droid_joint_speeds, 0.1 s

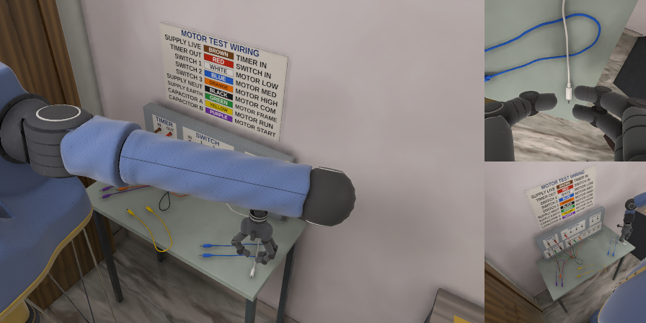R joints 81 81 -117 116 -62 -13 -154, 439 -563 66, -10 1 -100, 10 -99 -2, 22, tips 0 -23 159, 15 21 160, -15 21 160. Torso joints 904. Camera -417 -861 1178, 73 30 -61, 40 -91 3

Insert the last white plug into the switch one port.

[-0.13, -0.08, -0.08, -0.11, 0.22, -0.08, -0.19, 0.86, 0.000, 0.000, 0.000, 0.000, 0.000, 0.000, 0.000, 0.000, 0.000, -0.003]
